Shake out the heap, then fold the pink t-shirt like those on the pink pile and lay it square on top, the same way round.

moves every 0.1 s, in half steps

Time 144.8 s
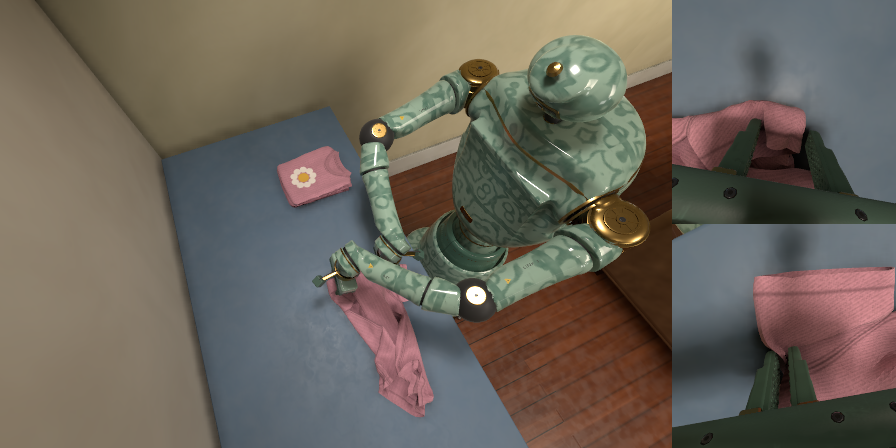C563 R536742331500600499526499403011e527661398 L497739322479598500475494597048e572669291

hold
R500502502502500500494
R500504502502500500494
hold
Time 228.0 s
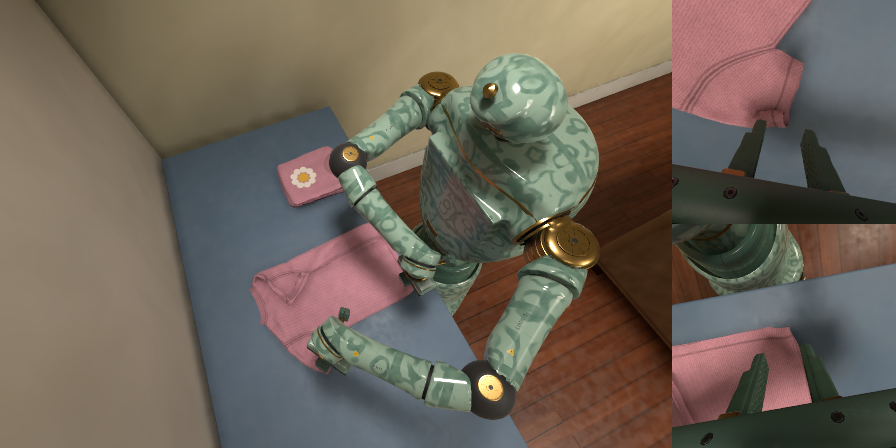C563 R555726318513599507544500410035e507653371 L493725266492599489583500444038e564656249

L500498502500500500462
L494500512500500502500
L485500528500500504500
L478500545500498508500
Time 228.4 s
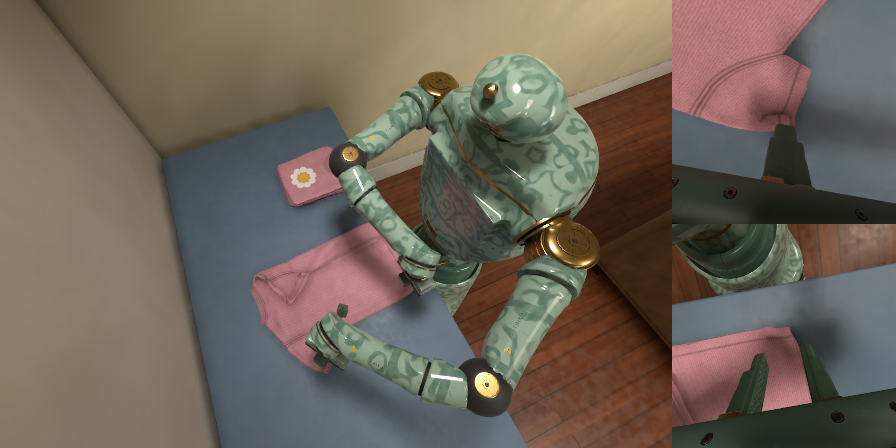C563 R555726318513599507544500410035e507653372 L491725270490599489583502444000e563656250

L470500557500498510500
L464502569502500510500
L462502575502500512500
L459502577500498514500
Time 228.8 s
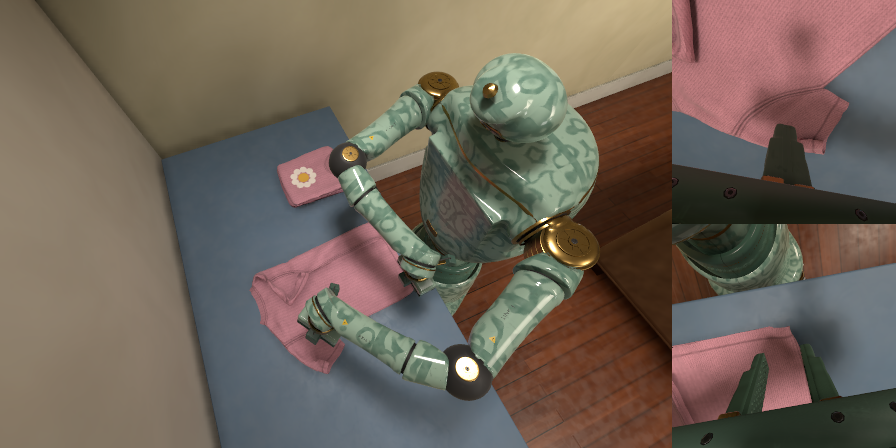C563 R555726318513599507544500410035e507653372 L483726284483598489583508445000e557658256

L459500577500498514500
L459500579502498512500
L459500579502500512500
L457502579500500514500
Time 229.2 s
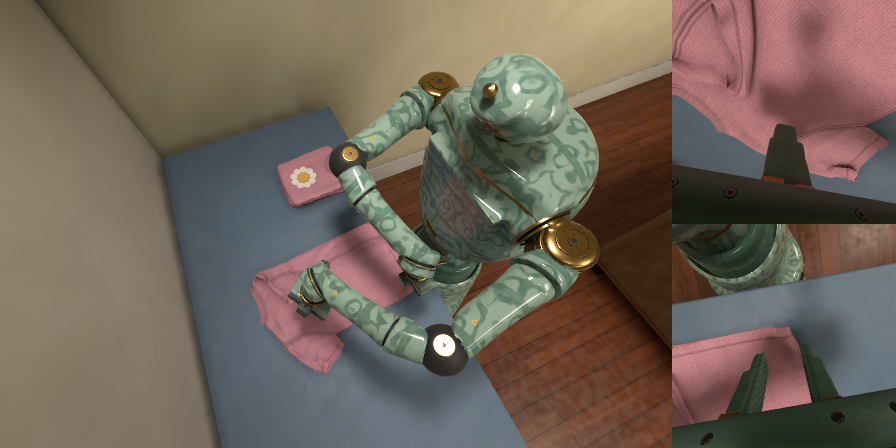C563 R555726318513599507544500410035e507653372 L474727300475596489583516446000e549659266

L459502579500500514500
L459500577500498514500
L459500577502498514500
L462500573502500512500e474502559
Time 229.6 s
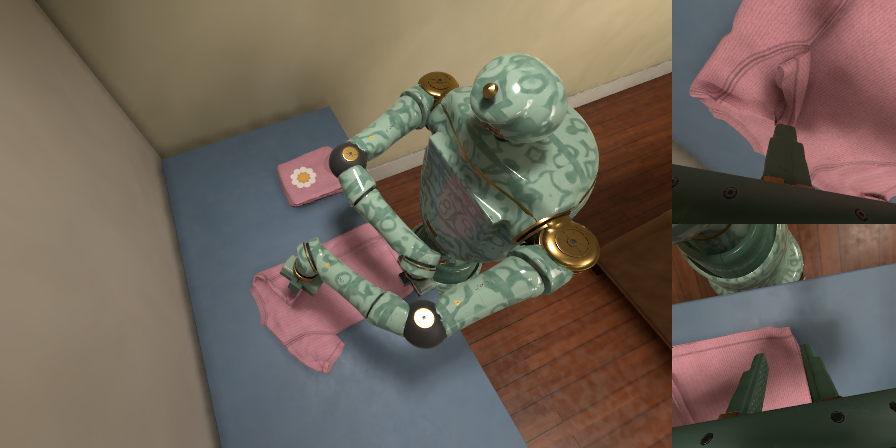C563 R555726318513599507544500410035e507653372 L466727316466594489581523447000e542661278

L468500563500500512500
L474498549500500510500
L483500535500500506500
L489500518500500504500
